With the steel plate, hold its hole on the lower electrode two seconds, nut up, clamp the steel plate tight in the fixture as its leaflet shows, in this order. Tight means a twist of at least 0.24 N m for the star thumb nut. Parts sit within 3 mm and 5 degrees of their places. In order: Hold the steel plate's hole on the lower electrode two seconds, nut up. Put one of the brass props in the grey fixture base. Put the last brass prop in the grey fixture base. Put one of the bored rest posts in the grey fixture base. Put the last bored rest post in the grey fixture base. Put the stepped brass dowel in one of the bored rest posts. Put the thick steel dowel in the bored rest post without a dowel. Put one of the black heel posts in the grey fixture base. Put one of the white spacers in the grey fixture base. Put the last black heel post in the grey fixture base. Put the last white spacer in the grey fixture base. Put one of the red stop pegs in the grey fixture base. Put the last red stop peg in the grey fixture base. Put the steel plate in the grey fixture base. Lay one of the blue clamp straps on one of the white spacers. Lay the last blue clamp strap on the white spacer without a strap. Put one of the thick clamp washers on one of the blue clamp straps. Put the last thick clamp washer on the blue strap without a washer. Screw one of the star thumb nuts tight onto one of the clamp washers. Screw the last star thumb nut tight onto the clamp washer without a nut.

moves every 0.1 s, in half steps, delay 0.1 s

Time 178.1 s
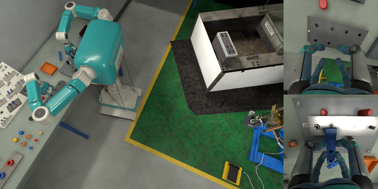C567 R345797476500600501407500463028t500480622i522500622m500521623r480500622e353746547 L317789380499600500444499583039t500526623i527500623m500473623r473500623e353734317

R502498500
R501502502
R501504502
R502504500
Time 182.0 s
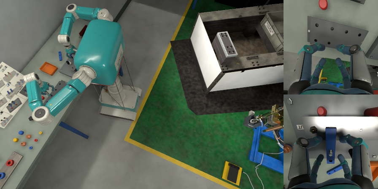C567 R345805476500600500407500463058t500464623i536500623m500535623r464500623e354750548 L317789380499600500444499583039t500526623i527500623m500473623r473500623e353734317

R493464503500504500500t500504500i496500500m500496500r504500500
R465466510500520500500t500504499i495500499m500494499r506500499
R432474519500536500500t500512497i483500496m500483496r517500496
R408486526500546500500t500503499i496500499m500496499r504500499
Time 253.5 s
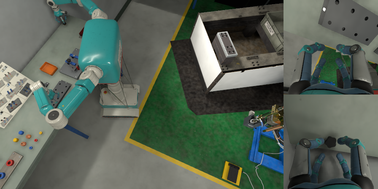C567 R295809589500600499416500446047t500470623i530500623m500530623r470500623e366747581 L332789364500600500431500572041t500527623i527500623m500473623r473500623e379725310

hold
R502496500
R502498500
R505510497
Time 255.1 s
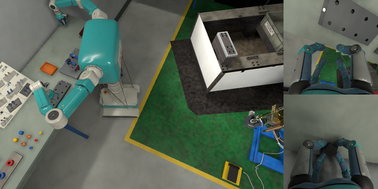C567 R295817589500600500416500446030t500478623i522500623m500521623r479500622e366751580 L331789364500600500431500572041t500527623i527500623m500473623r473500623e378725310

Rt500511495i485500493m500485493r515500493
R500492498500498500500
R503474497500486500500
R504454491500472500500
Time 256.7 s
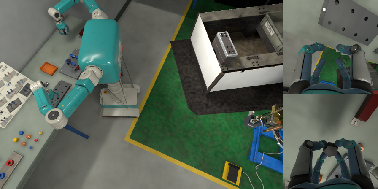C567 R323794524499600500587501451030t500478623i522500623m500521623r479500622e368739583 L331789364500600500431500572041t500527623i527500623m500473623r473500623e378725310

R551496387500406500500
R551496389498408500500i485500493m500485493
R551496387499408498500
R551496389500408500500
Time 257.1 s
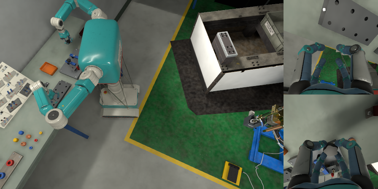C567 R332795502500600500599500511030t500478623i522500623m500521623r479500622e355744571 L331789364500600500431500572041t500527623i527500623m500473623r473500623e378725310

R550496393498412500500
R548496400498418500500
R540496417500432500500
R529496439500450500500
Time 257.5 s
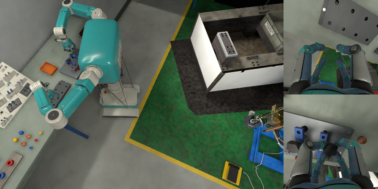C567 R343795479500600501571500570030t500478623i522500623m500521623r479500622e343746552 L331789364500600500431500572041t500527623i527500623m500473623r473500623e378725310

R514496468498474500500
R506496491498492500500
hold
hold
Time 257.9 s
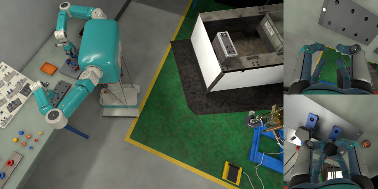C567 R344794476500600500566500575030t500478623i522500623m500521623r479500622e341747548 L331789364500600500431500572041t500527623i527500623m500473623r473500623e378725310

R500498500
R502502500
R504506501
R504506501
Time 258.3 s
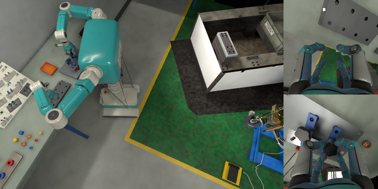C567 R344796476500600500566500575030t500478623i522500623m500521623r479500622e341747548 L331789364500600500431500572041t500527623i527500623m500473623r473500623e378725310

R502506500
R500506500
R502506500
R502504500
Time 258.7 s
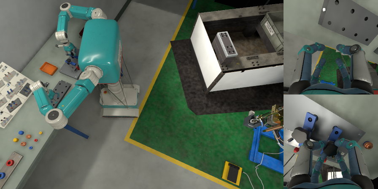C567 R344798476500600500566500575030t500478623i522500622m500521623r479500622e341749549 L331789364500600500431500572041t500527623i527500623m500473623r473500623e378725310

R502498500t500511495i484499493m500484493r515499494
Rt500512495i483499492m500483492r516499493
Ri483499492
Ri483499492r517499492
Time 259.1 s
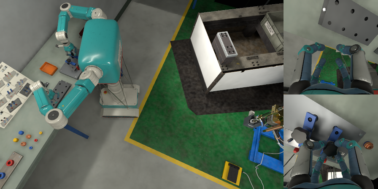C567 R344798476500600500566500575030t500478623i522500622m500521623r479500623e341749549 L331789364500600500431500572041t500527623i527500623m500473623r473500623e378725310

Rr517499493
hold
Rt500513494i481499492m500481491r518499492
R500498500500516500500t500520490i473499485m500473484r527499485
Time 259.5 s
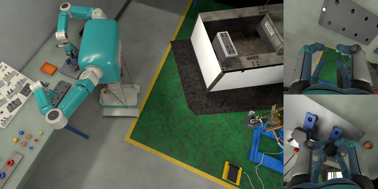C567 R344798476500600500566500575029t500478623i522500622m500521623r479500623e341749549 L331789364500600500431500572041t500527623i527500623m500473623r473500623e378725310

R500498500500538500500t500521488i471499483m500471482r528499483
R500498500502568500500i471499483r528499483
R500498502502596500500t500520489i473499484m500472483r527499484
R501496502500612500500t500514493i479499490m500479489r520499490
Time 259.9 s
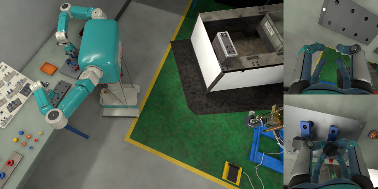C567 R344798476500600500594500535029t500479622i521500622m500521622r479500622e342750548 L331789364500600500431500572041t500527623i527500623m500473623r473500623e378725310

R501496502500616500500t500516492i477499488m500476487r522499488
R500498502502616500500t500519490i474499485m500473484r526499485
R500498502502614499500t500521488i471499482m500470481r529499482
R501496502500616500500i470499482r530499482
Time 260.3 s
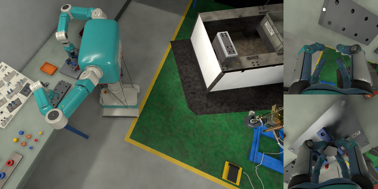C567 R344798476500600500581500441029t500479622i521500622m500521622r479500622e342752548 L332789364500600500431500572041t500527623i527500623m500473623r473500623e378725310

R501498502500616500500t500521488r529499482
R501498502502616499500i470499481m500469480r530499481
R501496502502616499500e498492500
R501496502502616500500
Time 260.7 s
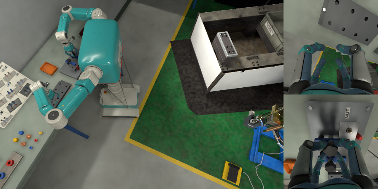C567 R344798476500600500506500400029t500479622i521500622m500521622r480500622e342753548 L331789364500600500431500572041t500527623i527500623m500473623r473500623e378725310

R501496502500616500500
R501496502500616500500t500522488i469499481r530499481e502506500
R502496500502616500500r530499481
R502496500502616500500
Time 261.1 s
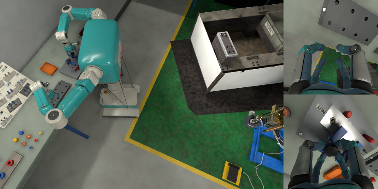C567 R344798477500600500427500432029t500479622i521500622m500521622r480500622e342754548 L331789364500600500431500572041t500527623i527500623m500473623r473500623e378725310

R502498500500614500500t500521488i470499481r529499482e499486504
R502498500500616500500t500515493i478499489m499477488r521499489
R502496500500616500500i478499489r521499489
R502496500500616500500t500517492i475499487m499475486r524499487
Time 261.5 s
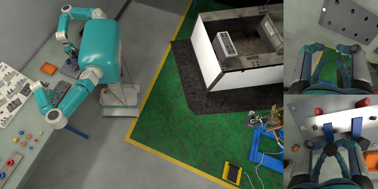C567 R344798477500600500400500502029t500479622i522500622m500521622r479500622e342754548 L331789364500600500431500572041t500527623i527500623m500473623r473500623e378725310

R502498500500614500500t500516492i477499488m499477488r522499489
R502498500500616500500i478499488m499478488r521499489
R500498500500616500500t500514493i480499490m499480490r519499490e501506496
R500498500502592500500t500507497i490500496m500490496r509500496
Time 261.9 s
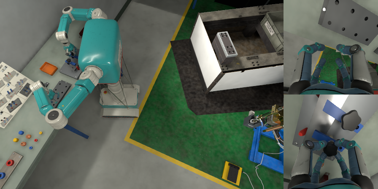C567 R344798477500600500444500583029t500478622i522500622m500521622r479500622e343757548 L332789364500600500431500572041t500527623i527500623m500473623r473500623e378725310

R500498500500560500500t500499500i500500501m500500501r501500500
R500498500500516500500t500498500i502500500m500502500r499500500
R500498500500474500500t500497500i503500500m500503500r498500500
R500498500500434500500t500497500i504500500m500504500r497500500
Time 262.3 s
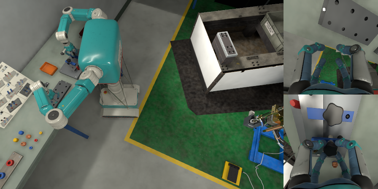C567 R344798477500600500445500583035t500475623i524500623m500524623r476500623e343757548 L331789364500600500431500572041t500527623i527500623m500473623r473500623e378725310

R502496500500402500500t500495500i506500500m500506500r494500500
R502496500500386500500
R502496500498382500500i503500500
R502498500498382500500m500502500
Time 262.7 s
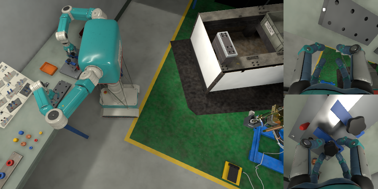C567 R344798477500600500403500524044t500471623i529500623m500528623r471500623e342754548 L331789364500600500431500572041t500527623i527500623m500473623r473500623e378725310

R502496500500382500500
R500496500500382500500
R500496500500384500500
R502496500498382500500
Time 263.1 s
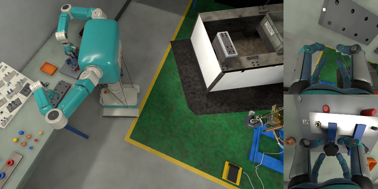C567 R344798477500600500428500431045t500471623i529500623m500529623r471500623e342751549 L331789364500600500431500572041t500527623i527500623m500473623r473500623e378725310

R502496499498380500500
R502498500500382500500
R502498500500382500500
R502496500498382500500
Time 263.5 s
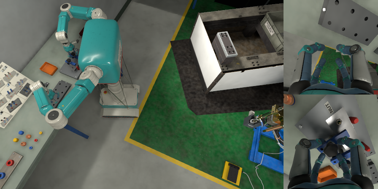C567 R344798477500600500509500400045t500471623i529500623m500529623r471500623e342749549 L331789364500600500431500572041t500527623i527500623m500473623r473500623e378725310

R500496500498382501500
R502496500500382502500
R502496500500382500500
R502496500500382500500
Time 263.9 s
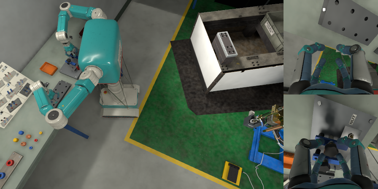C567 R344798477500600500577500436045t500471623i529500623m500529623r471500623e341747549 L331789364500600500431500572041t500527623i527500623m500473623r473500623e378725310

R502498500498382500500
R502498499498382500500
R500496500500382500500
R500496500500382502500
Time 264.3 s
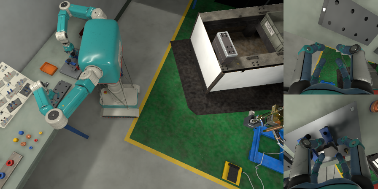C567 R344798477500600500598500520045t500471623i529500623m500529623r471500623e341745549 L331789364500600500431500572041t500527623i527500623m500473623r473500623e378725310

R502496500498382500500
R502496500498382500500
R502496500500384500500t500501500i499500500m500499500r501500500
R502496500500406502500t500509500i496500500m500490500r510500500
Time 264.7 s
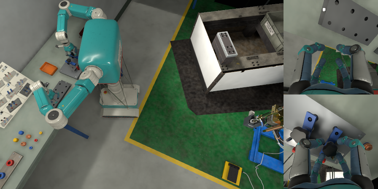C567 R344798477500600500538500593044t500472623i529500623m500529623r471500623e341743549 L331789364500600500431500572041t500527623i527500623m500473623r473500623e378725310

R502496500498438500500r507500500
R502498500500468500500t500504500i496500500m500495500
Rt500498500i495500500m500496500
R502496500500498500500m500499500r501500500
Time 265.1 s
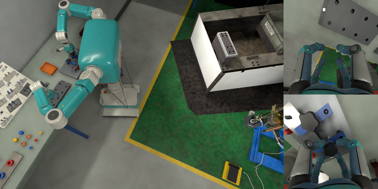C567 R344798477500600500517500599034t500475623i524500623m500522623r476500623e341743549 L331789364500600500431500572041t500527623i527500623m500473623r473500623e378725310

Ri495500500
Rt500509497i489500496m500488495r513500495
R500498500500516500500t500521490i474500485m500472484r528500484
R500498500500538500500t500529483i463500472m500462471r539500471
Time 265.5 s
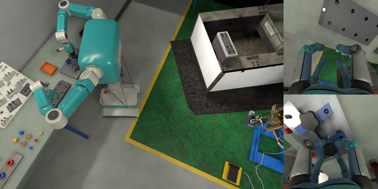C567 R344798477500600500526500597029t500478622i521500622m500520623r478500623e341743549 L331789364500600500431500572041t500527623i527500623m500473623r473500623e378725310

R500496500500570500500t500526484i465500475m500464473r537500474
R500496500502600500500t500525486i467500477m500465475r535500476
R500494500502614500500
R500494500501618502500
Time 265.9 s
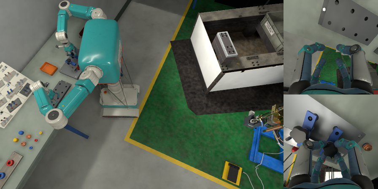C567 R344798477500600500585500553028t500478622i520500622m500520622r479500622e341745549 L332789364500600500431500572041t500527623i527500623m500473623r473500623e378725310

R500496500501618502500t500524486i468500478m500466476
R500494500500618500500
R500494500500618500500e500500500
R500496502502618500500
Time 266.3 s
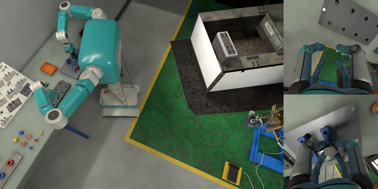C567 R344798476500600499595500468028t500478622i520500622m500520622r479500622e341746549 L331789364500600500431500572041t500527623i527500623m500473623r473500623e378725310

R500494502502618500500
R500494502502618499500
R500496502502618499500
R500494502502618500500
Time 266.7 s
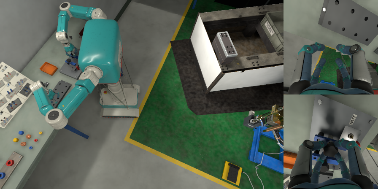C567 R344798476500600500534500406028t500478622i521500622m500520622r479500622e341748549 L331789364500600500431500572041t500527623i527500623m500473623r473500623e378725310

R500494502502620500500
R501496502500618500500
R501494502500618500500
R501494502502618499500
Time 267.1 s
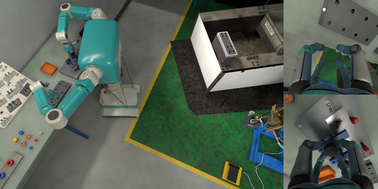C567 R344798476499600499457499410028t500478622i521500622m500520622r479500622e342750549 L331789364500600500431500572041t500527623i527500623m500473623r473500623e378725310

R501494502502618499500
R501494502500618500500
R503494503500618500500
R503494503500618500500
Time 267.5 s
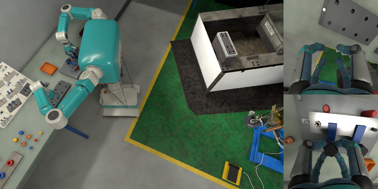C567 R344799476500600500403499477028t500478622i521500622m500520622r479500622e342753548 L331789364500600500431500572041t500527623i527500623m500473623r473500623e378725310

R504494501500618498500i468501478r534501477
R504494501500618498500
R504494501500618500500
R502494500502618500500t500522488i470501481m500468479r532501480
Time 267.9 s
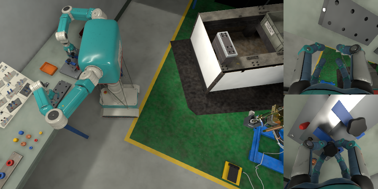C567 R344799477500600500428500570028t500478622i521500622m500520622r479500622e343756548 L331789364500600500431500572041t500527623i527500623m500473623r473500623e378725310

R502494500500594500500t500511495i485501493m500484492r516501493
R502494499500562500500t500499500i500500501m500500501r500500501
R502494499500516500500t500498500i502500500m500502500r499500500
R502496499500474500500t500497500i503500500m500502500r498500500
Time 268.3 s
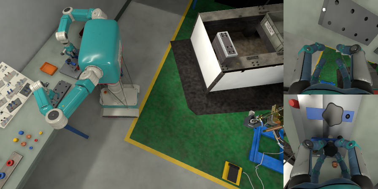C567 R344798477500600500454500589033t500476622i523500623m500522623r476500623e343758548 L331789364500600500431500572041t500527623i527500623m500473623r473500623e378725310

R502498500500434500500t500497500i503500499m500503499r497500499
R502496500498402500500t500496500i505500499m500507499r495500499
R502496500498386500500i505500500m500507500r495500500
R502496500500382500500t500498501
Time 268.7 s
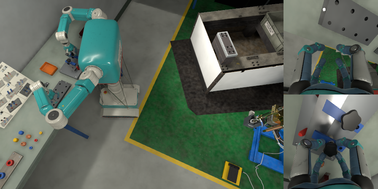C567 R344798477500600500410500545042t500472622i527500622m500527622r473500623e342755548 L331789364500600500431500572041t500527623i527500623m500473623r473500623e378725310

R502498500500382500500t500498501m500502501
R500498500498382500500i501500501
R500496500498382500500
R502496500500384502500
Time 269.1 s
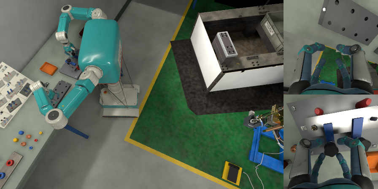C567 R344798477500600500409500458046t500470623i529500623m500530623r471500623e342753548 L331789364500600500431500572041t500527623i527500623m500473623r473500623e378725310

R502496500500382502500
R502496500500382500500
R502496500500382500500
R502496500498382500500
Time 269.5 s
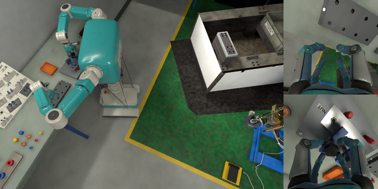C567 R344798477499600500476500403046t500470623i529500623m500529623r471500623e342750549 L331789364500600500431500572041t500527623i527500623m500473623r473500623e378725310

R502496500498382500500
R500498500500382500500
R500498500500382500500
R502496499500382500500
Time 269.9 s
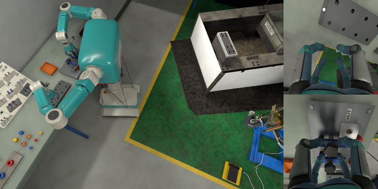C567 R344798477500600500569500428046t500470623i529500623m500529623r471500623e341748549 L331789364500600500431500572041t500527623i527500623m500473623r473500623e378725310

R502496500500382500500
R502496500498382500500
R502496500498382500500
R502496500498380501500
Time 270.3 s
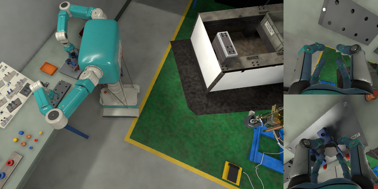C567 R344798477500600500600500510046t500470623i529500623m500529623r471500623e341746549 L331789364500600500431500572041t500527623i527500623m500473623r473500623e378725310

R502496500500380502500
R502496500500382500500
R502498499498382500500e500486502
R500498498498384500500t500502500i498500500m500498500r501500500
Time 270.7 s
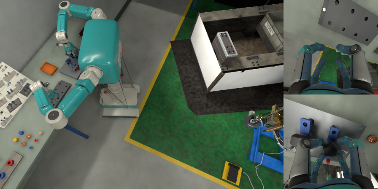C567 R344798477500600500555500584046t500470623i529500623m500529623r471500623e341743549 L331789364500600500431500572041t500527623i527500623m500473623r473500623e378725310

R500496500500406500500t500505500i495500500m500494500r505500500 L502498500
R502496500500438500500t500505500i495500500
R502496500500468500500t500505500i495500500m500494500r505500500
Rt500505500i495500500m500494500r505500500
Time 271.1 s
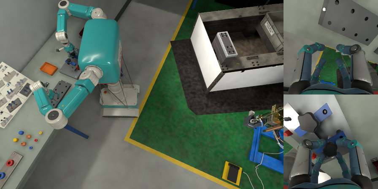C567 R344798477500600500517500598035t500476623i525500623m500524623r475500623e341742549 L331789364500600500431500572041t500527623i527500623m500473623r473500623e378725310

R502496500500498500500t500505500i495500500r505500500
Rt500506497i491500496m500491496r508500497
Rt500514493i480500490m500480490r519500491
R502498500500516500500t500517491i477500487m500476486r523500487
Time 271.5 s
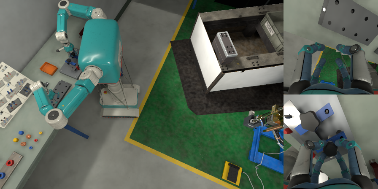C567 R344798477500600500516500599030t500478623i522500623m500521623r478500623e341742549 L331789364500600500431500572041t500527623i527500623m500473623r473500623e378725310

R502496500500540502500t500513494i483500492m500482491r517500492
R502496500500570502500i482500491r518500491
R500496500500598500500t500514493i481500491m500481490
R500496500500614500500r519500491
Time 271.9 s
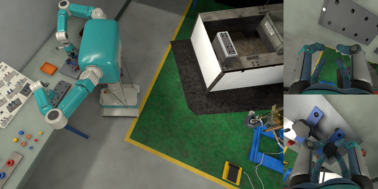C567 R344799477500600500562500579029t500478623i521500622m500521623r478500622e341743549 L332789364500600500431500572041t500527623i527500623m500473623r473500623e378725310

R500496500502618500500i481500490m500480490
R500496500502618500500t500516492i478500489m500478488r522500489
R500496500502618500500t500518491i475500486m500474485r525500486
R500496500500618500500t500520489i472500483m500472482r528500483
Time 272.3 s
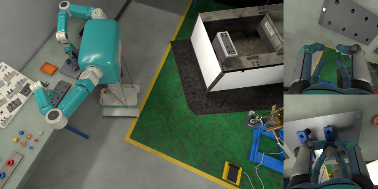C567 R344799476500600500599500490029t500478623i521500622m500521623r479500622e341745549 L332789364500600500431500572041t500527623i527500623m500473623r473500623e378725310

R500496500500618500500m500471482
R500496502502618500500
R500496502502618500500t500521489i471500483r528500483
R500494502502618500500i471500482m500470481
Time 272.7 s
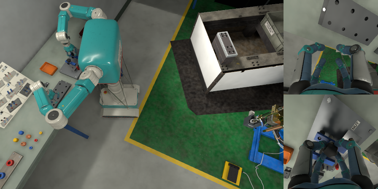C567 R344799476500600500563500422029t500479622i521500622m500521622r479500622e341748549 L332789364500600500431500572041t500527623i527500623m500473623r473500623e378725310

R500494502500618500500
R501496502500618500500
R501496502502618500500
R501494502502618499500
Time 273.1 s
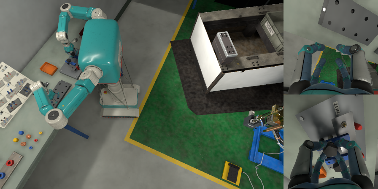C567 R344799476500600500479500402029t500479622i521500622m500520622r479500622e342750549 L331789364500600500431500572041t500527623i527500623m500473623r473500623e378725310

R501494502500620500500
R501496502500618500500e501504502
R501496502502618500500
R501494502502618499500
